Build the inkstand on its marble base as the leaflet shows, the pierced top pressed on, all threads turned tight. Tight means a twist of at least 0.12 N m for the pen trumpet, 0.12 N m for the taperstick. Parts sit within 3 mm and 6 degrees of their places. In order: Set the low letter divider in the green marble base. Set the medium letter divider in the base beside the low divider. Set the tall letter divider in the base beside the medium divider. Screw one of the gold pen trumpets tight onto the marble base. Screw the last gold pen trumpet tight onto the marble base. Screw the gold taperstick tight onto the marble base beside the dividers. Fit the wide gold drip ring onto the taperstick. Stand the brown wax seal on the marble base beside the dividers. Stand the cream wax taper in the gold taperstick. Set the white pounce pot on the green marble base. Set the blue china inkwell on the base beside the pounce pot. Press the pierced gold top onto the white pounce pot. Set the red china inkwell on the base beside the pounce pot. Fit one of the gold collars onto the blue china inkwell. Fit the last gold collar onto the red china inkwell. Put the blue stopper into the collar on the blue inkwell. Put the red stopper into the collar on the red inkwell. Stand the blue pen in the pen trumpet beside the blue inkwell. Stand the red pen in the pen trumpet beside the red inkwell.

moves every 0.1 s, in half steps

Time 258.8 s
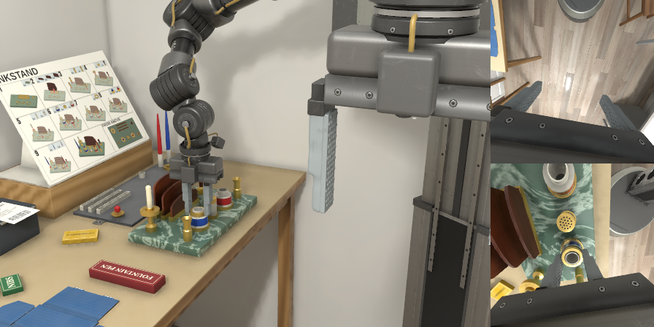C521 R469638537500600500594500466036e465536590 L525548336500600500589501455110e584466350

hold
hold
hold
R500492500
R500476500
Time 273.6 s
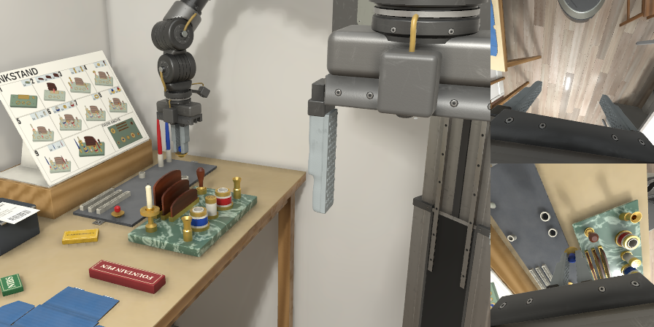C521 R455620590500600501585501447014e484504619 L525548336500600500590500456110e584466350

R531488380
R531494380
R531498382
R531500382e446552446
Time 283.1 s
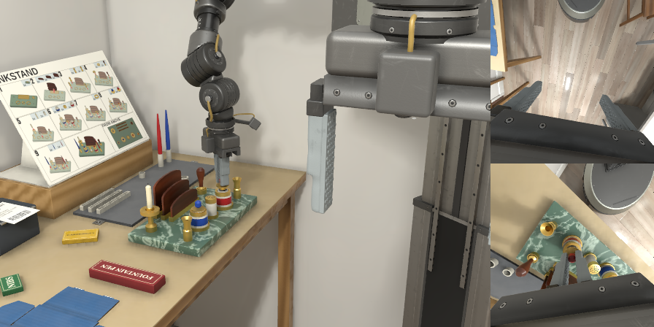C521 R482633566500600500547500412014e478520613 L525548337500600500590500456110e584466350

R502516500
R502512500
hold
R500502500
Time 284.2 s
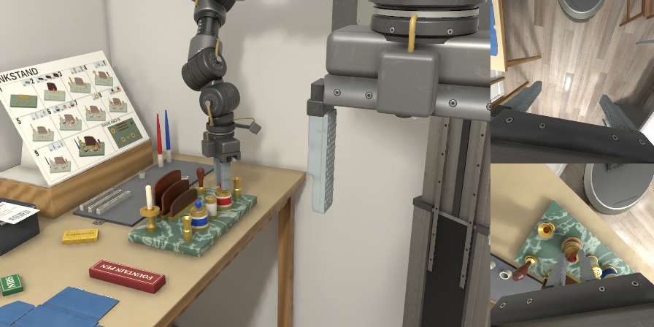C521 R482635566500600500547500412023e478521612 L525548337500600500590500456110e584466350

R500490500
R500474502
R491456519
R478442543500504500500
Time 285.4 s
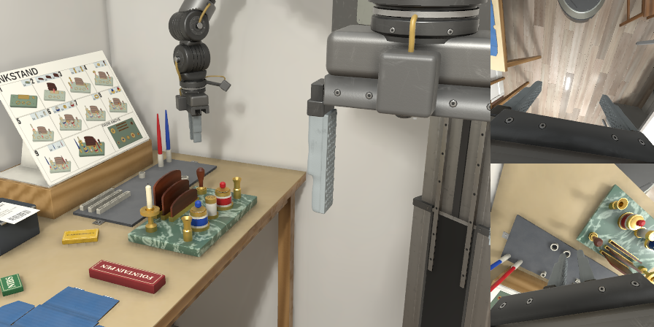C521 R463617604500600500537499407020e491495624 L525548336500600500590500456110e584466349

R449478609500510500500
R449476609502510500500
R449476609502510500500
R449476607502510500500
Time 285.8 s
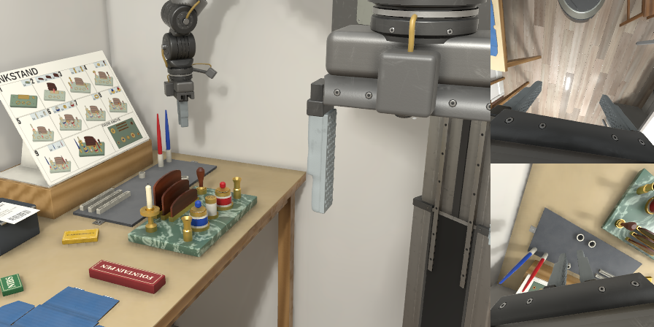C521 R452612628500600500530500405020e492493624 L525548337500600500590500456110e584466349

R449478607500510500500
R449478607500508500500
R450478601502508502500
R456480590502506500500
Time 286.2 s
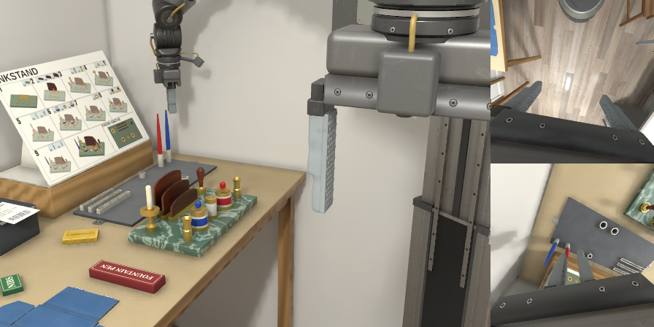C521 R442607648500600499524499403020e488498622 L525548337500600500590500456110e584466349

R462484581502504500500
R471488564502504500500
R484494548
R487494528
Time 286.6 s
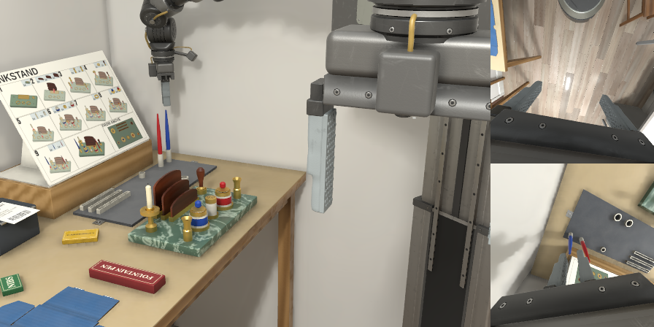C521 R437605659500600499522499403020e479513615 L525548337500600500590500456110e584466349

R490494512e467542466
hold
hold
R502498502500500500500
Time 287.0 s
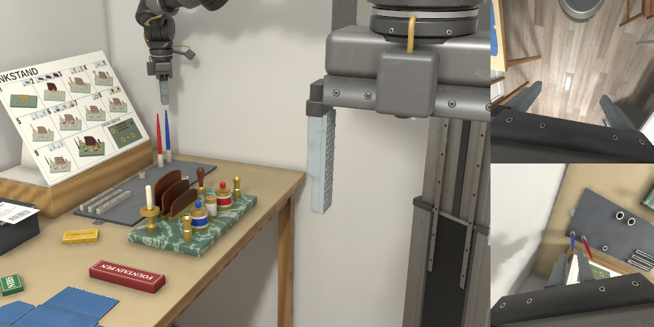C521 R436605660500600500522500403020e476518611 L525548336500600500590500456110e584466350

hold
hold
hold
R500514498
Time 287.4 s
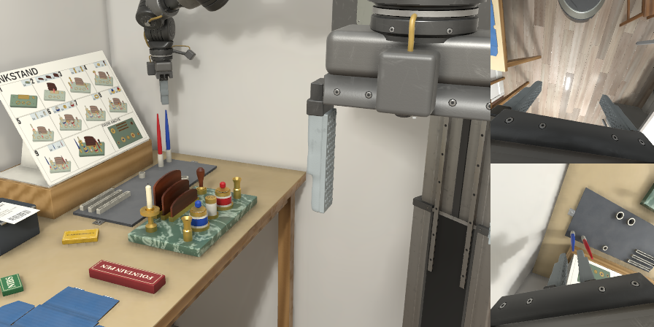C521 R436605660500600500523500403020e475518611 L525548337500600500590500456110e584466350

R503532496
R502560498
R500580502
R500586502
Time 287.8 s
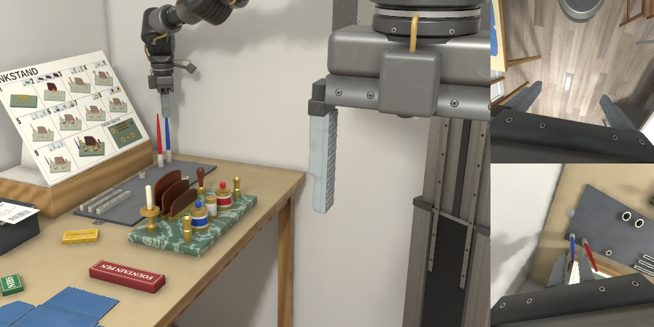C521 R436617660500600500523500403020e475527608 L525548336500600500590500456110e584466350

R500578500
R500554500
R500534500
R500514502
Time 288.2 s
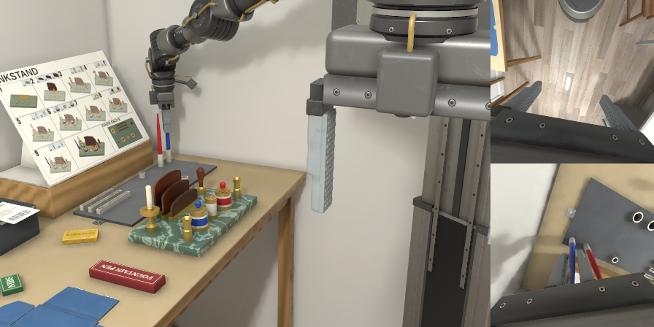C521 R436627660501600500523500403020e478538605 L525548337500600500590500456110e584466350

hold
hold
R500500500500500500488
R500498500
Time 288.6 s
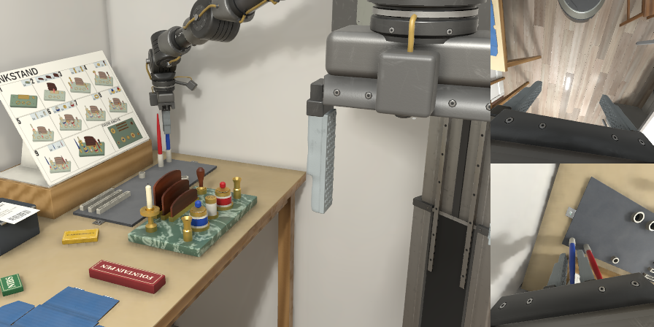C521 R436627660500600500523500403020e479539605 L525548337500600500590500456110e584466350

R500498500
hold
hold
hold
R500498500500500502496
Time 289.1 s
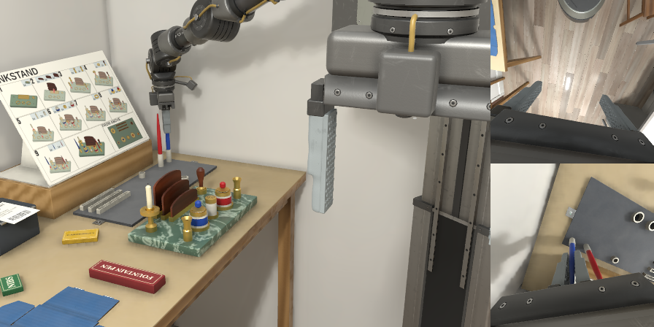C521 R436627660500600500523500403011e479539605 L525548337500600500590500456110e584466350

R500486500e494466511
R500466500e491430527
R501434496e497390542
R504410487e509368552
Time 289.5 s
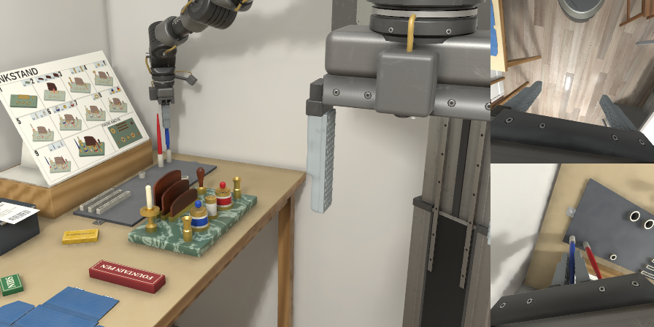C521 R436623660499600500523500403011e478527610 L525548337500600500590500456110e584466350

R511404461500494498500
R518416432500488498500
R523440404498482498500
R525464391498480500500
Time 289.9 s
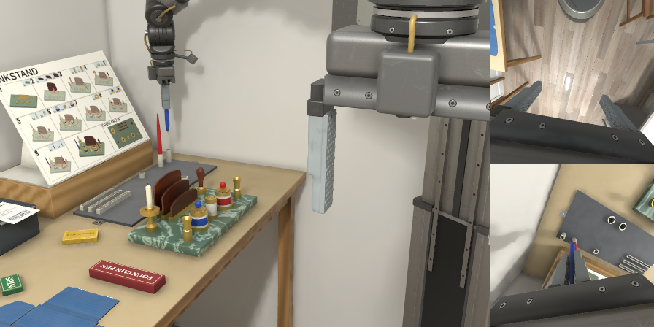C521 R439605649500600501529501404011e486502621 L525548337500600500590500456110e584466350

R527486381498478500500
R529498379498478500500
R529504377498476498500
R533504378498476498500
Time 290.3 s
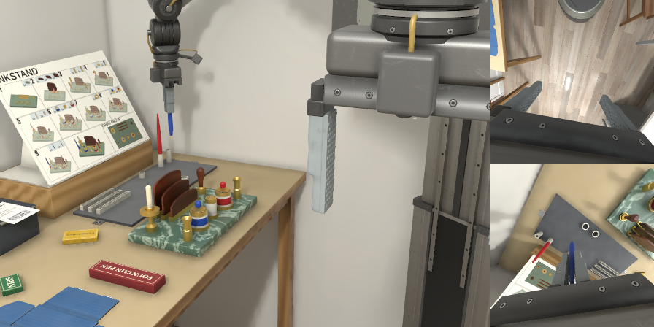C521 R444603626500600500543501410011e493494625 L525548337500600500590500456110e584466350

R533504380498476500500
R537504383498476500500
R539502381500476500500
R539502383500478500500
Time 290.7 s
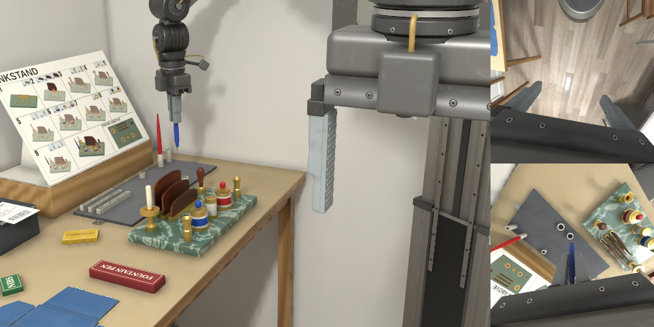C521 R452604603500600501557501418011e492494624 L525548337500600500590500456110e584466350

R539504383498478500500
R539504383498476498500
R539504383500476500500
R537502383500476500500
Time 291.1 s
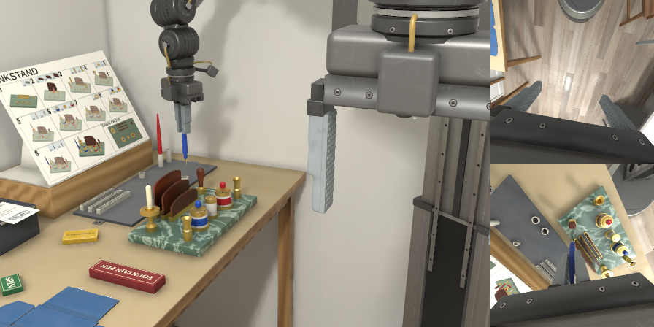C521 R458604583500600500568500427011e487499621 L525548337500600500590500456110e584466350

R535502382500476500500
R529502381500476498500
R525504380500476498500e425562432
R519504377500476500500e419562415
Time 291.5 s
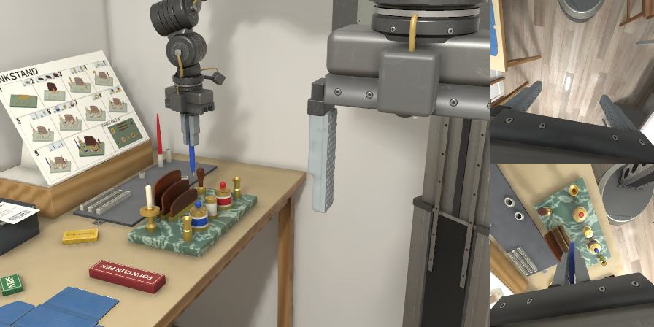C521 R466605557500600500580500440011e474512611 L525548337500600500590500456110e584466350

R509502378500478500500e418554400
R505504377500480498500e418544386
R494506383500484500500e422518379
R487510390500488500500e429498380
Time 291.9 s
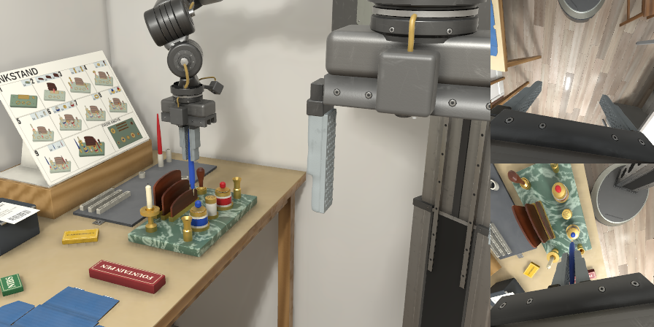C521 R467606536500600500587500451011e459520589 L525548337500600500590500456110e584466350

R487518423e453490411
R491526458e475494447
R496522487e492498478
R498512498
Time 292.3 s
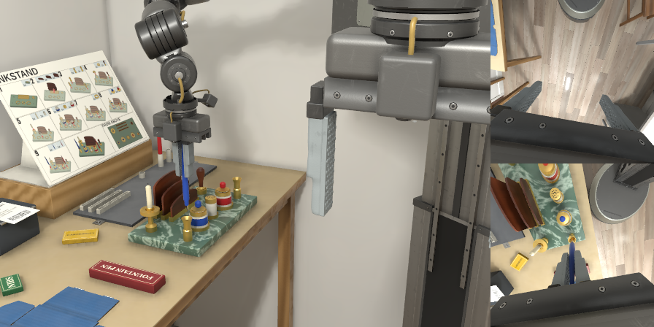C521 R464610522500600500589500454011e452519576 L525548336500600500590500456110e584466350

hold
hold
hold
hold
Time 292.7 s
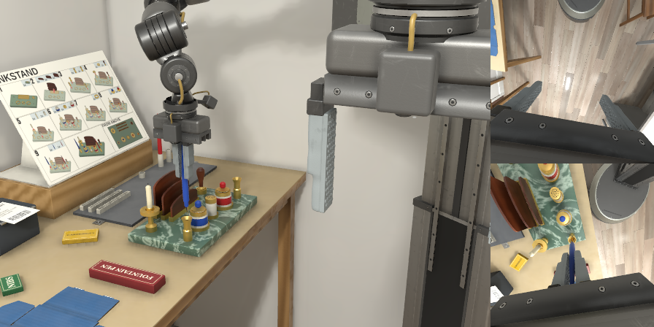C521 R464611522500600500589500454011e452519576 L525548337500600500590500456110e584466350

R500508500
R500516500
R500524500
R498524498
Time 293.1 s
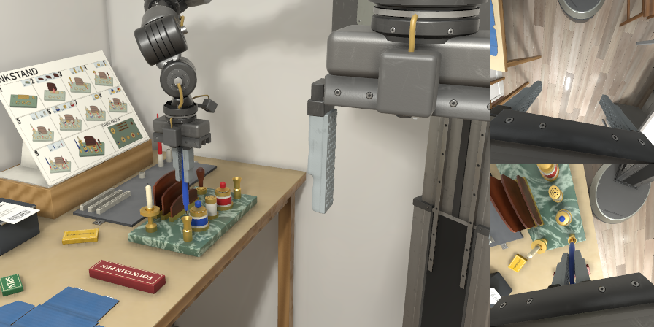C521 R464613522500600500589500454011e452520576 L525548337500600500590500456110e584466350

R500524498
R500524500
R500526500
R502526500
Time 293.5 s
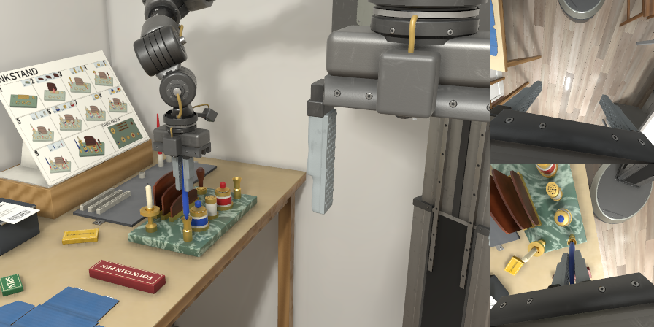C521 R464617522500600500589500454011e453523575 L525548336500600500590500456110e584466350

R502522500
R500518500
hold
R500504500
